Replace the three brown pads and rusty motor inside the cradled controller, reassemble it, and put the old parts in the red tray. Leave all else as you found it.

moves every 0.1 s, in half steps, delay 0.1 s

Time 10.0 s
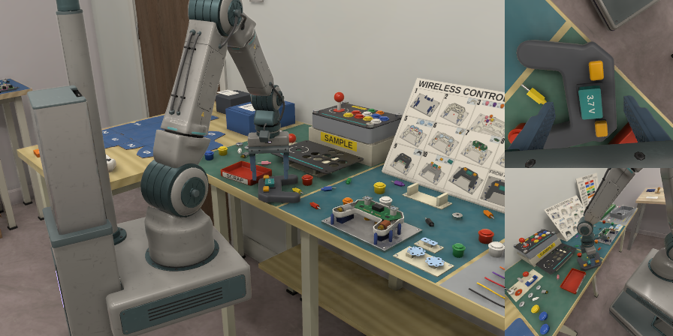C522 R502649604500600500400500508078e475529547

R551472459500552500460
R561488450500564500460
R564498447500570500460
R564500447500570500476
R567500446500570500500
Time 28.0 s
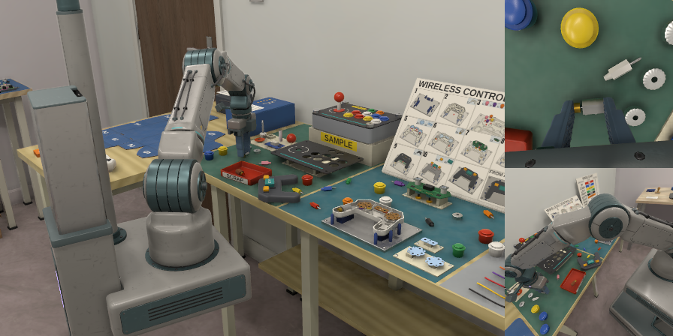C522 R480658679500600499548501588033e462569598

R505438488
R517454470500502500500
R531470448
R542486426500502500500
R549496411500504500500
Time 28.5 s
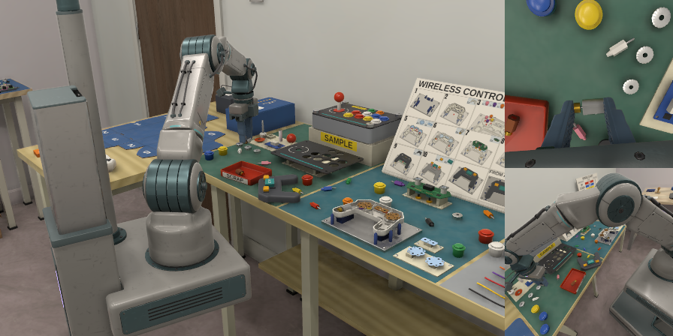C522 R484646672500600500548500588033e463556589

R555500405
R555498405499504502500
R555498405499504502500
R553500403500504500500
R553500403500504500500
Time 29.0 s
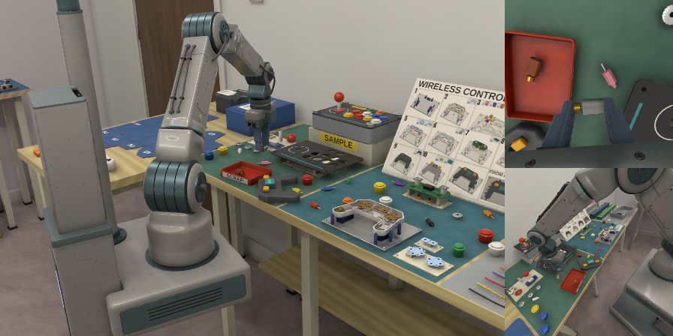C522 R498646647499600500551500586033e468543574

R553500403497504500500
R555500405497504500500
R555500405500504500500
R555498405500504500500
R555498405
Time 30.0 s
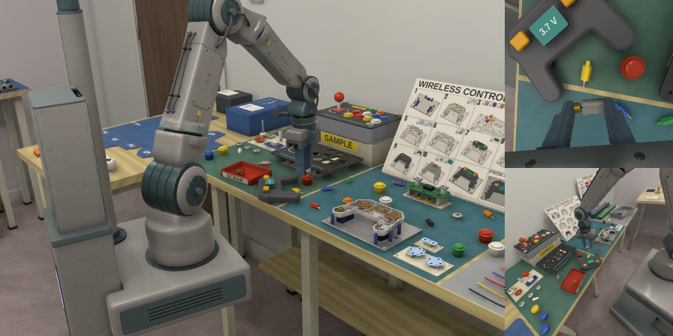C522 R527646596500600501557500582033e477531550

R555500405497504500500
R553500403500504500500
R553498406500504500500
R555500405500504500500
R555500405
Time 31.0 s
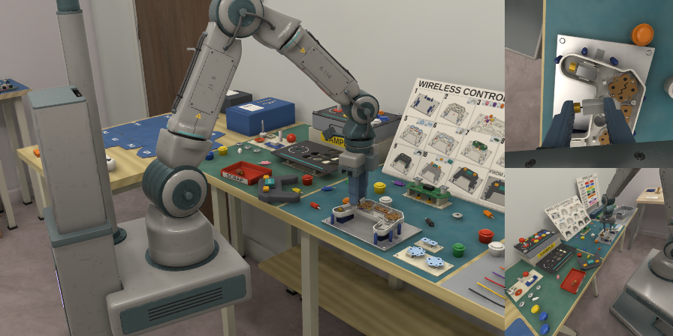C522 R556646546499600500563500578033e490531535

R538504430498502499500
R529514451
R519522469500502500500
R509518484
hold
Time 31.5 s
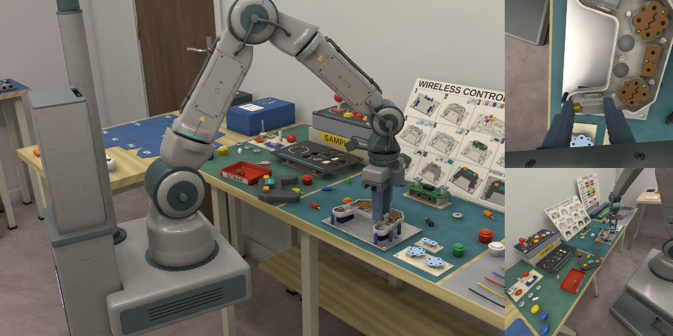C522 R564649532499600500564500577033e497534532

hold
hold
R500508503
R500514503
R500514503
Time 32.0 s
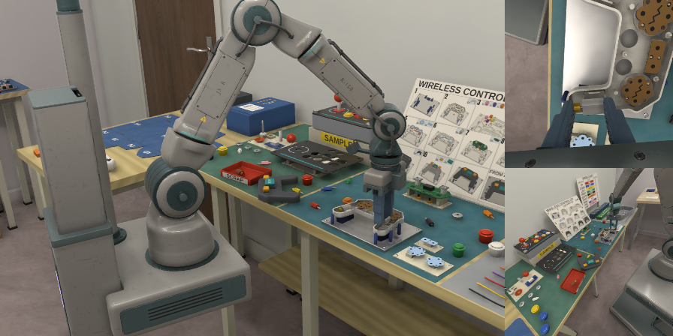C522 R564650532500600500564500577033e498535532

R500508500
R502502501
R503500503
R505500507
R506502508
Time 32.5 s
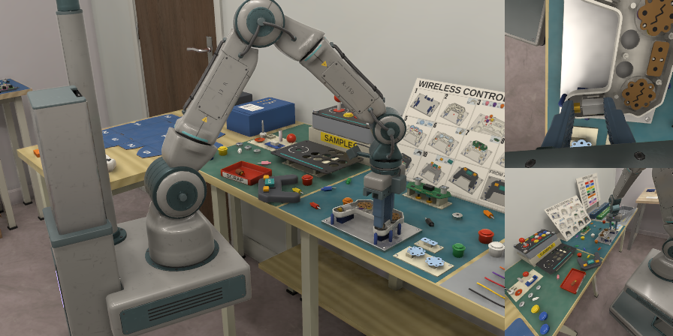C522 R565652532499600500564501577033e499535533

R503504505
R502508504
R502510501
R500510500
R500508500
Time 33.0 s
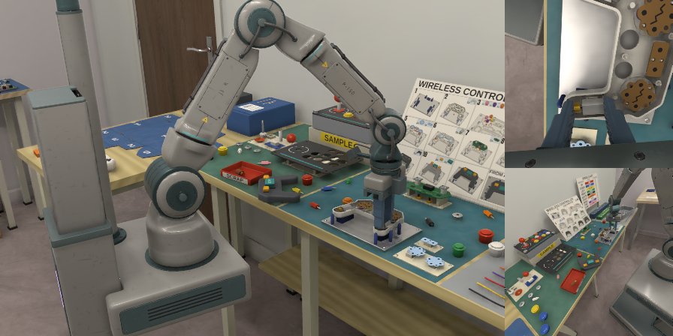C522 R565653532500600500564500577033e499536533

hold
hold
R499504502
R499502502500500500510
R499500502500500500508
R502498501500498503500
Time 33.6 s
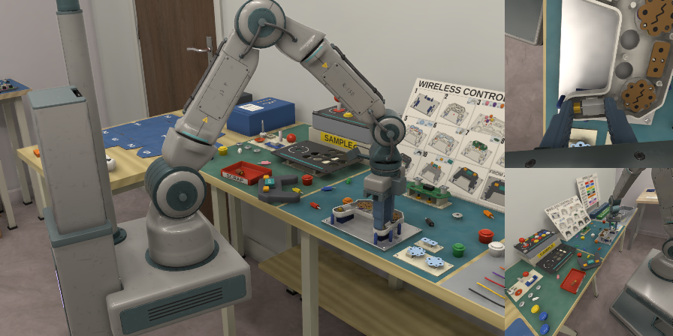C522 R565653532500600500564500577042e499536533

R504484508503490505500
R507474516508478509500
R511478527511464518500
R514490536513452524500
R518500541514446530500
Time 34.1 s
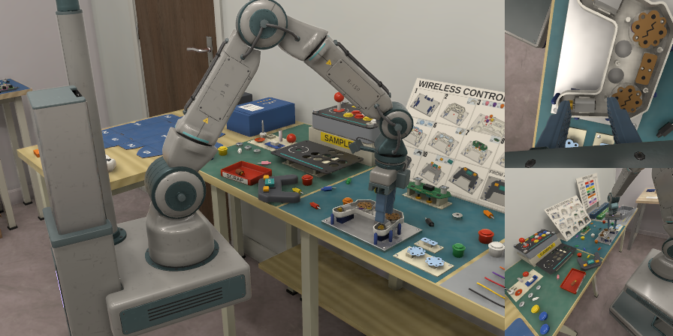C522 R566649537489599505548501588041e504538531

R516502540511448530500
R512508529508458525500
R509512521504470517500
R504508511502484510500
R502502504500494503500
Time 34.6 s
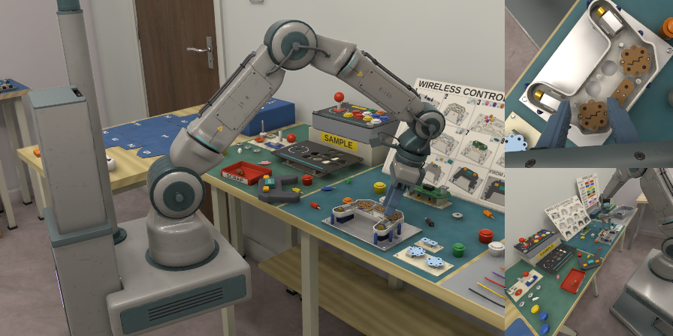C522 R570650545467594504512500599041e515549533

hold
R498500499
hold
R498508499
R500514497
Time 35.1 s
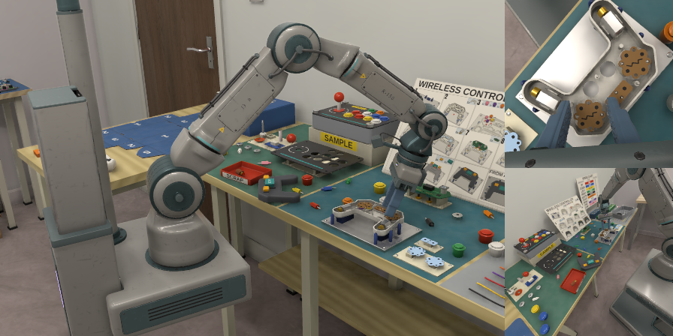C522 R570651545466594504510500599041e516549533

R501516498502500501500
R500512500
hold
hold
R500502500
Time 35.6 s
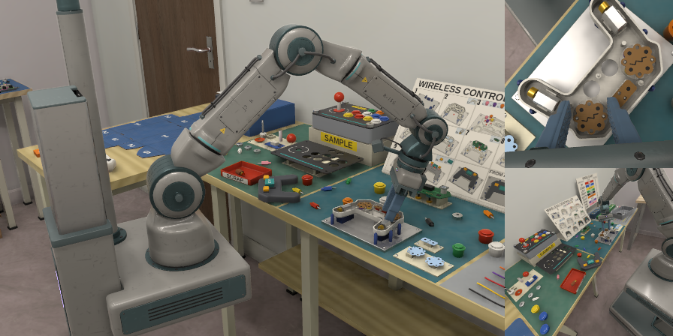C522 R570653545466594505510499599041e517550532

hold
R500502500500500500496
hold
hold
hold
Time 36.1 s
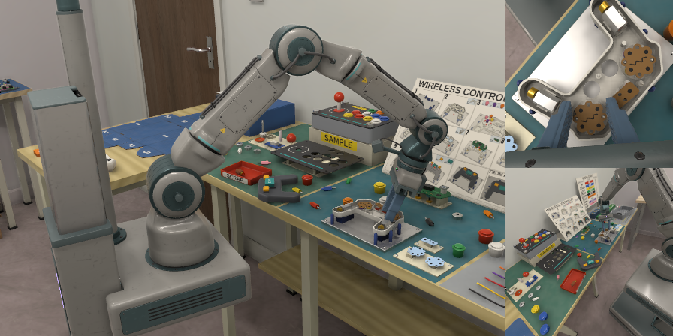C522 R570653545466594505510499599039e517550532

R500498503
R500488503
R497476503
R491476508
R483482517
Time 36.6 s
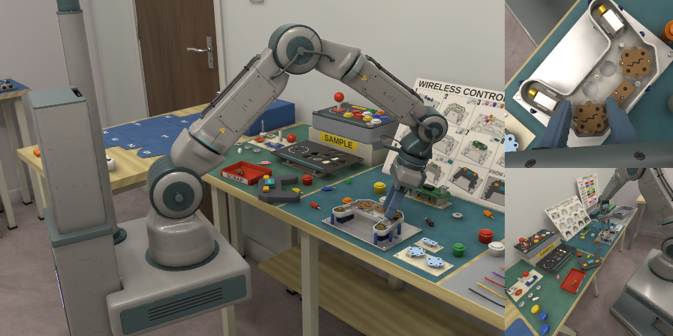C522 R569650545466594505510499599039e515548533

R478490526500498500500
R469494534500496500500
R452498551500496500500
R435498568500496500500
R424498577500494500500
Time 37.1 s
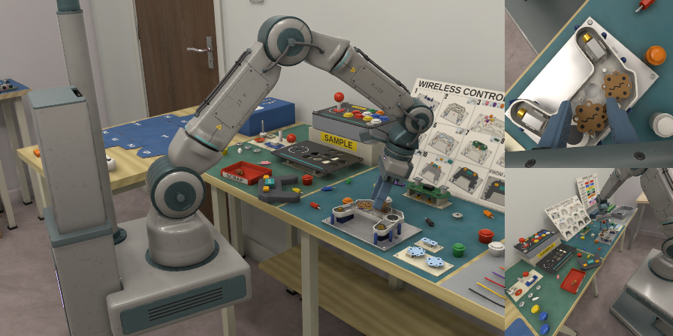C522 R560648555466594504508499600039e508543537

R421500580500494500500
R422500583500494500500
R422500583500492500500
R423500582500492500500
R423500582500494500500
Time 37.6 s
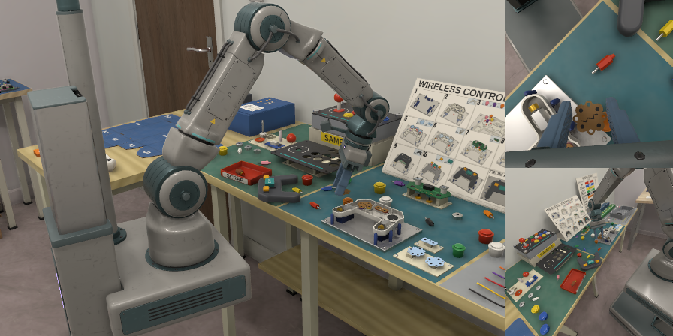C522 R539648576466594501502499600039e497538544

R421500580500494500500
R420500582500494500500
R422498583500494500500
R422500583502494501500
R423500582502494501500
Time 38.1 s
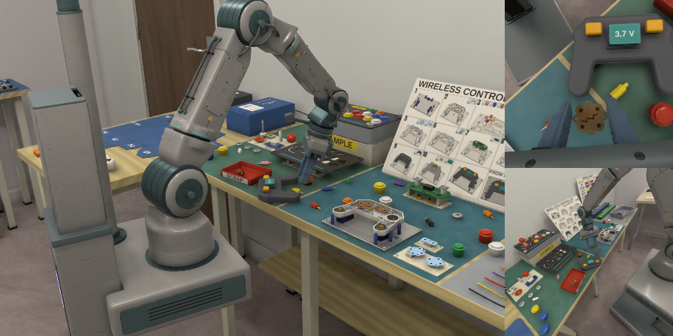C522 R518648598466594499496500600039e489537552

R423500582500494500500
R422500583500494500500
R420500582500494500500
R421500580500494500500
R426502578500494500500
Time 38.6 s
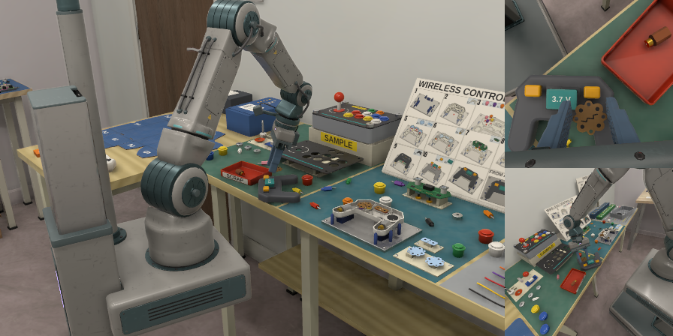C522 R497648619466594496490500600039e483539562

R437508568502494501500
R450518552502496501500
R470536529
R487552512500498500500
R497550503
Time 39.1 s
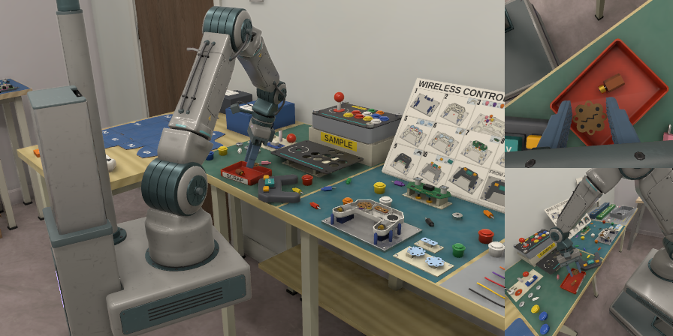C522 R484654633466594495487500599039e481545571

R502538501
R500520500
R501506498
hold
hold
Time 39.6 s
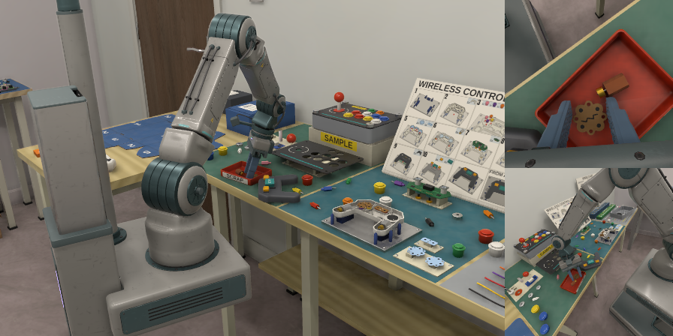C522 R484661633466594495486500599039e483547574

R500500500500500500504
hold
R500494500
R500472500
R503450497
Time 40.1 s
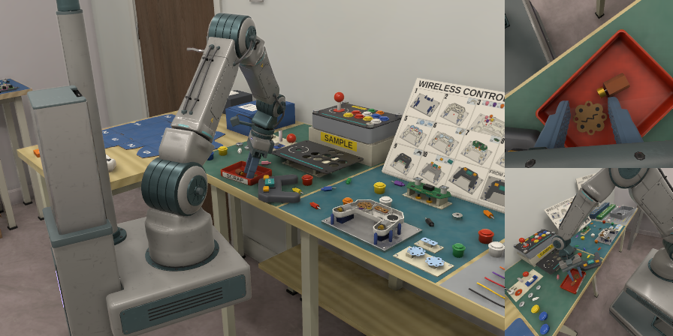C522 R484660633466594495486501599043e482546573

R513444488501494498500
R526452472500486500500
R547472451499476502500
R565488432499468502500
R576498420500462500500
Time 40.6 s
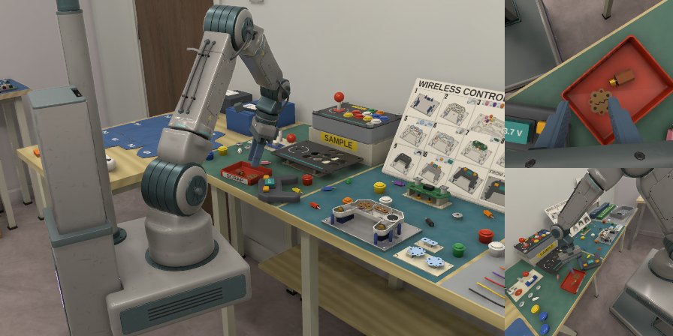C522 R491649626467594491474500596043e483541565

R580498415500458500500
R581498414498456499500
R585500415498456499500
R584500414498456499500
R584500414497458500500
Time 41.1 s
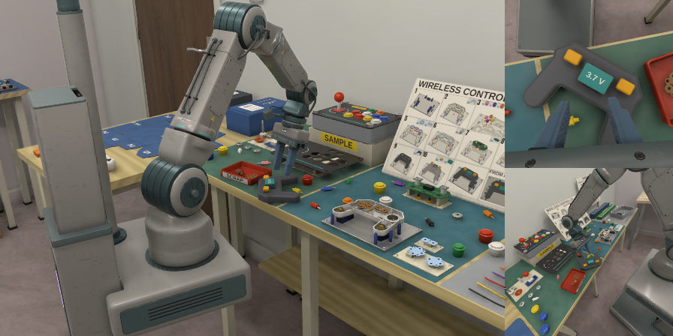C522 R513649604473594479439500579043e490539557

R582500415497458500500
R584500417500458500500
R584500417500456500500
R584498417498456499500
R584500417498458499500
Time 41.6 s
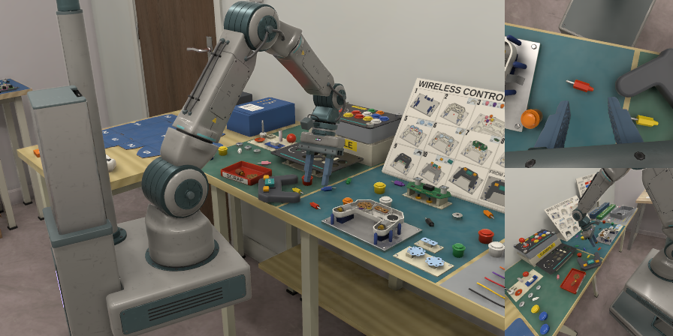C522 R535649581483594470413500550043e496539549

R583500418500458500500
R578500424500460500500
R570502433498466499500
R552508447498474499500
R537512463500480500500
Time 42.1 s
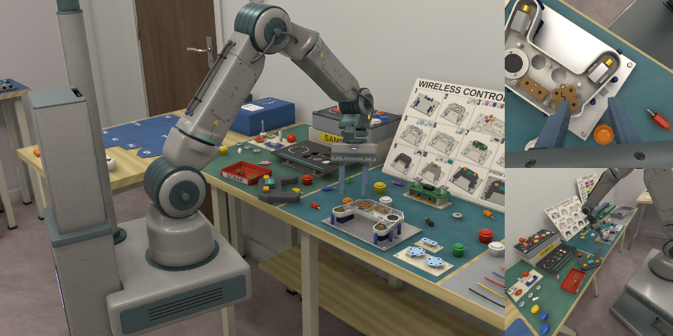C522 R555649562494594466402500517043e502540542

R518510481
hold
R500500500
hold
hold
R498506499
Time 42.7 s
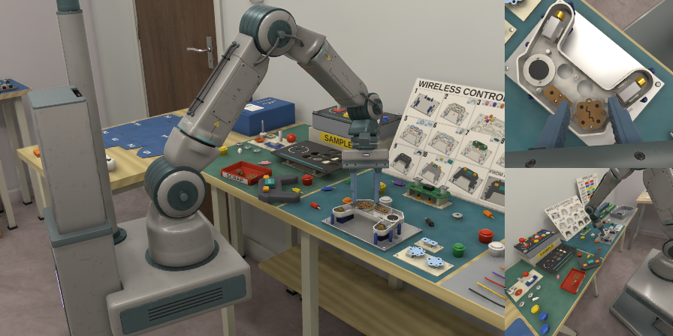C522 R559651558496594466401500511043e503540541

R498512499
R498516499
R500512500500498500500
R500506500
R500502500500500500500
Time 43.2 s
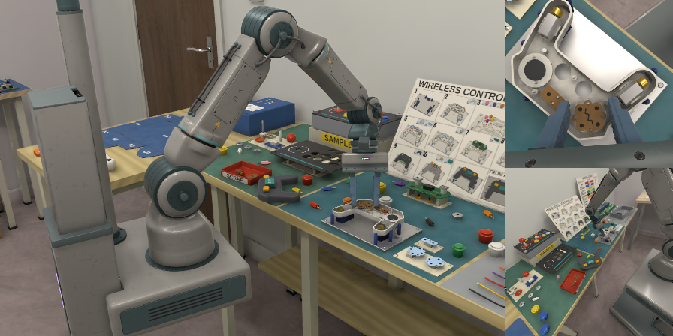C522 R559653558497594466401500510043e504541541

hold
hold
hold
hold
R500500500500500500494
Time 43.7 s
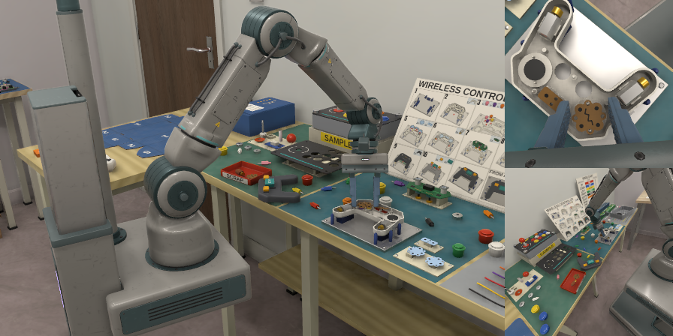C522 R559653558497594466401500511043e504541541

hold
hold
hold
hold
R501500498
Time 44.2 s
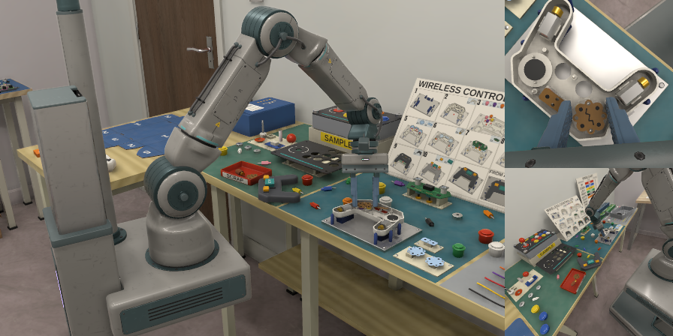C522 R559653558497594466401500511038e504541541

R503494500
R503482500
R496474505
R488478511500502500500
R482486519500504500500
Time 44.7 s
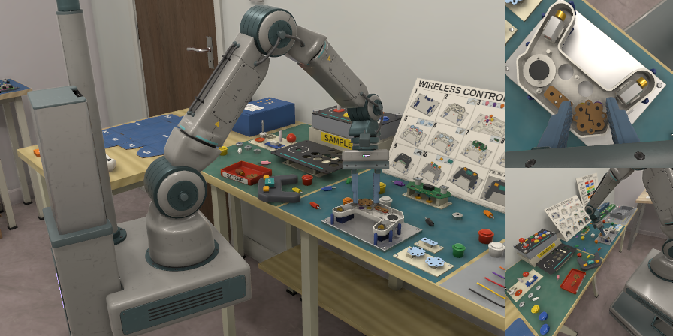C522 R559650558497594466401500511038e502540541

R478492523500506500500
R467496535500510500500
R450498552500512500500
R437498568500516500500
R431498575500518500500
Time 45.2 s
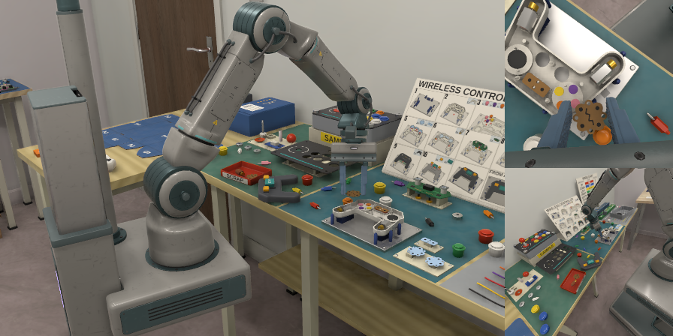C522 R549648568494594466402500519038e498539545

R427500580500520500500
R426502581500520500500
R426500581502520501500
R426500581502520501500
R426500581500518500500
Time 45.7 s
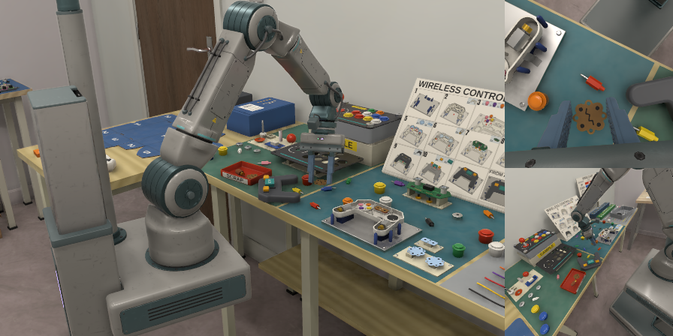C522 R530648589488594468407500536038e493539554

R424502580500518500500
R426500581502520501500
R427500580502520501500
R426500581500520500500
R424502580500520500500
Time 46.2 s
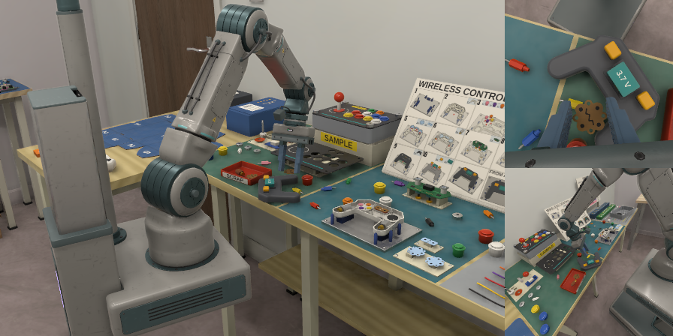C522 R510648610482594470415500552038e488543564

R426500581502518501500
R427500580502518501500
R427500580500520500500
R427500580500520500500
R435506571501516498500
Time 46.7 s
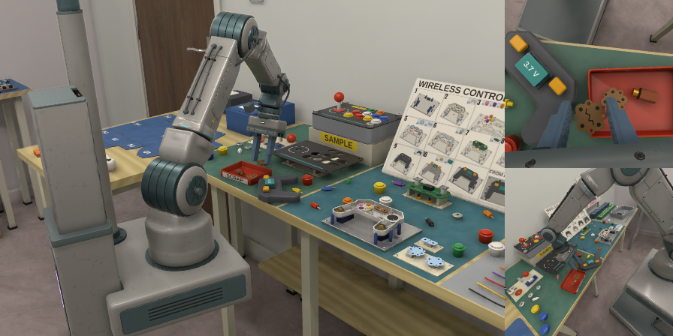C522 R490648632477594473425501566038e482549576

R449514557503514500500
R464528540502510501500
R481544523
R491550511500502500500
R497542503
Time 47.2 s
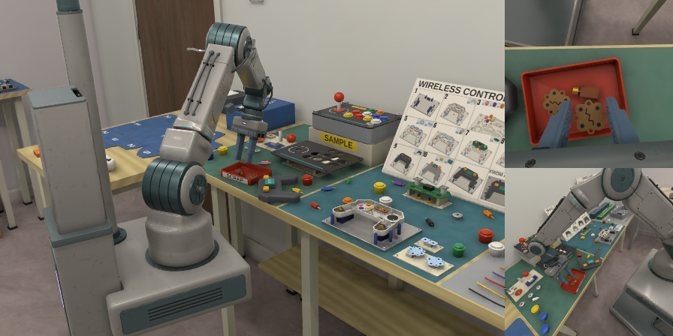C522 R479655643475594476431501573038e480556584

R500526500
hold
hold
R500500500
hold
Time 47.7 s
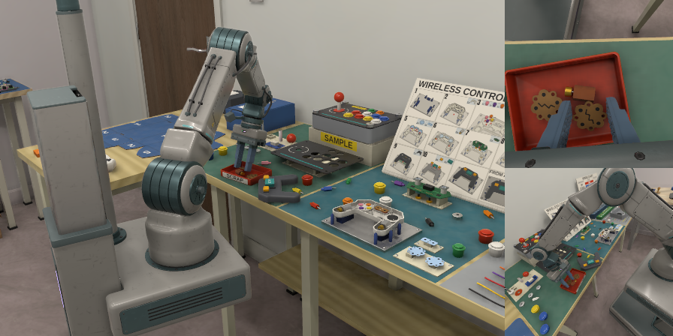C522 R479659644475594476432500573039e480557585

hold
hold
R500500500500500500506
hold
hold
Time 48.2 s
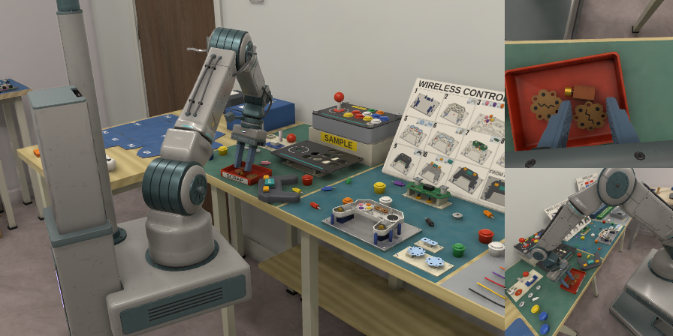C522 R479659644475594476432501573045e480557585

hold
R501498498
R501480498
R504460495
R513450485
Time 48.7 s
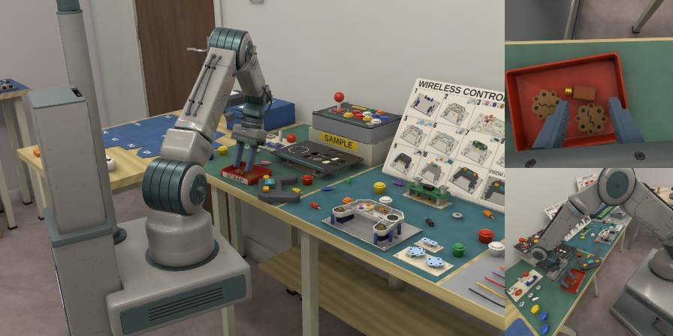C522 R479657644475594476432501573045e480555583

R527454471501500498496
R546470452501502498500
R562486437501502498500
R573496426503502497500
R576498420
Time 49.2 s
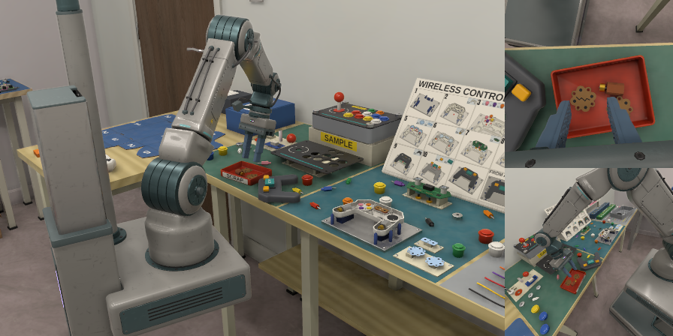C522 R490649632476595478433500574041e483546572

R577498418503502497500
R579500420503502497500
R578500417503502497500
R577500418
R577500418501500496500
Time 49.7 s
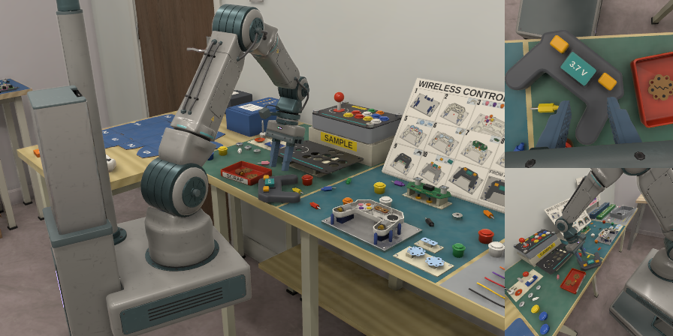C522 R511649611478596481434500575041e488540559

R579500420501502496500
R577500418503502497500
R577500418503502497500
R577500418
R577500418501502496500
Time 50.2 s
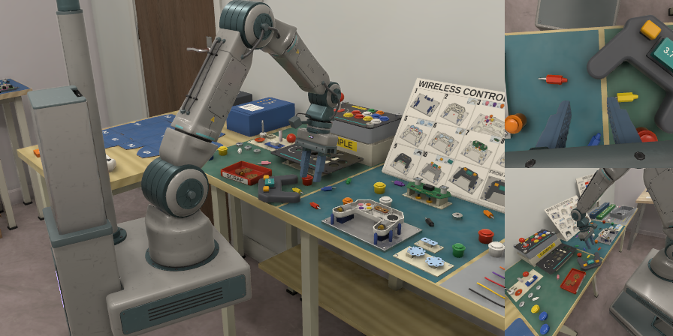C522 R532649590481597483435500576041e494538549

R579500420503502497500
R579500420503502497500
R579500420503502497500
R577500418501502496500
R572500425501500496500
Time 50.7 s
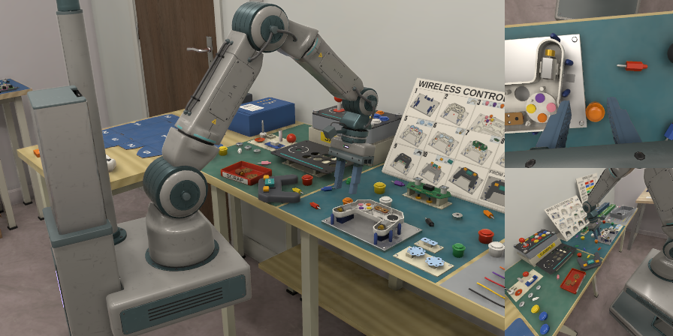C522 R552649568483598486436500577041e501539541

R565502432501500496500
R551508446
R536512460501502498500
R521510478
R509504492
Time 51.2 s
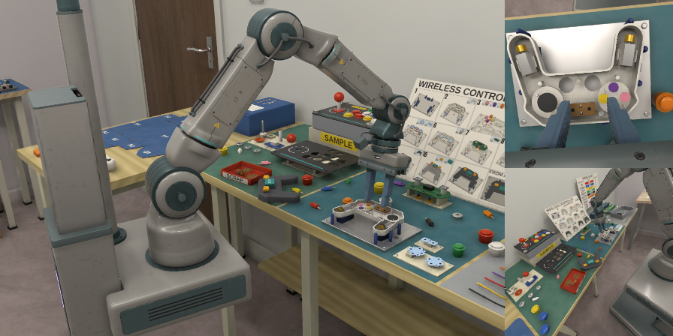C522 R566651554485598488437500578041e508543536

hold
R500500500
hold
R498506499
R497512500502500501500
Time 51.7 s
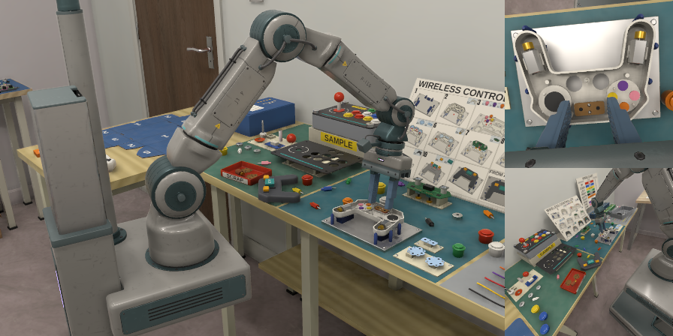C522 R567651553485598487437500578041e508543536

R498514499
R500512500
R500508500
hold
hold
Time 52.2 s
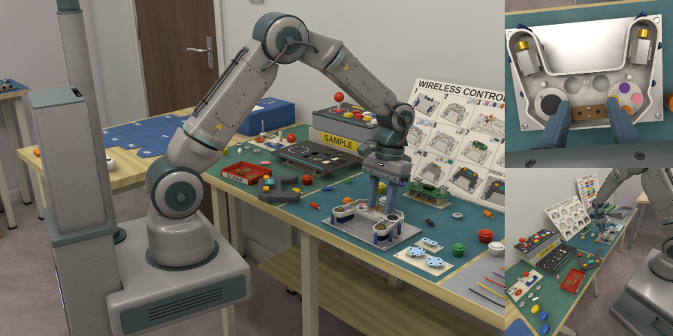C522 R567654553485598488437499578041e509544536

hold
R500500500497500503495
R500500500495500506500
R502500501494500508500
R500498500494500508500
hold
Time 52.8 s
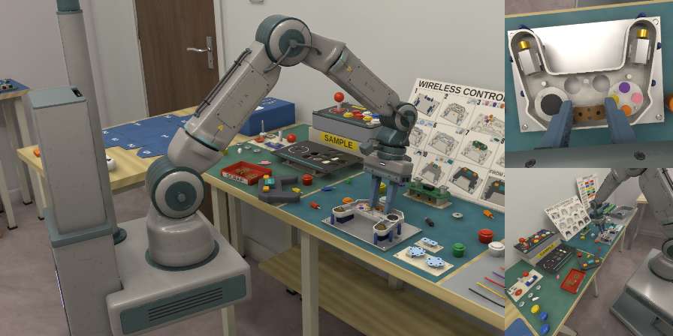C522 R567654553480597484437500578036e511546538

R500500500
hold
R500500500500500500490
R500500500500500500490
R500500500500500500490
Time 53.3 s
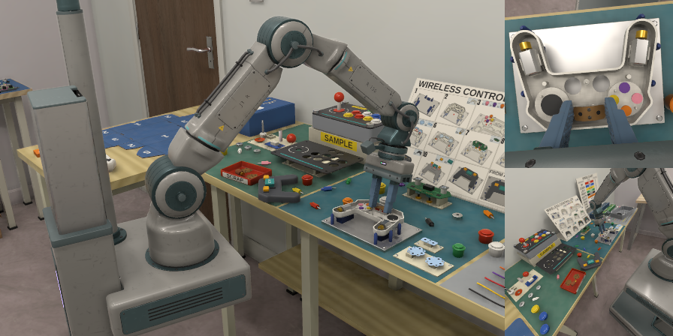C522 R567654553479596483437500578026e511546538

R500500500500500500490
R500500500500500500490
R500500500500500500492
R500500500500500500492
R500500500500500500494
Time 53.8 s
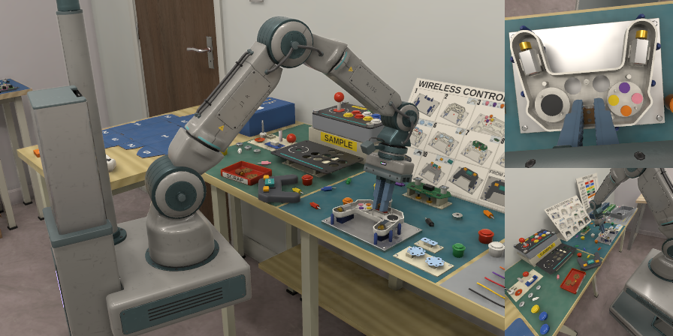C522 R567654553479596483437500578012e512546538

R499490502500500500494
R496474505500500500494
R490468512500498500500
R478480523
R465492538500498500500
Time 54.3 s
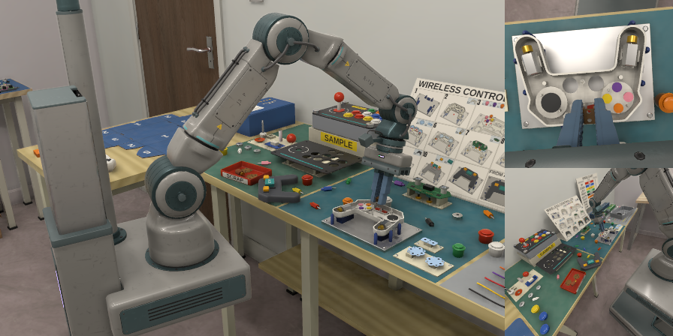C522 R565649556479596483436500577012e508544538

R449496557500498500500
R438498570500496500500
R431500578500494500500
R429500581
R427498583503496500500
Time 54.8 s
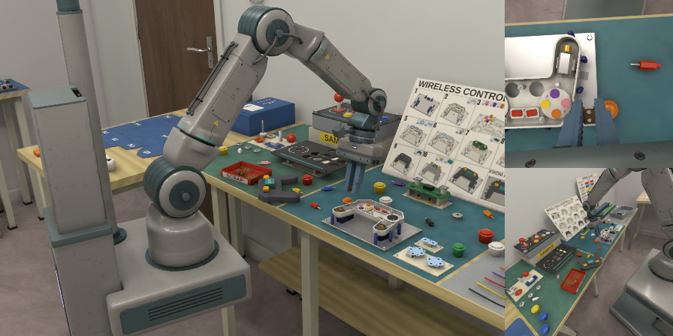C522 R548649574480596482434500575012e500540545

R427500583503494500500
R427500580
R427500583500496500500
R427500583501496498500
R427500583501494498500
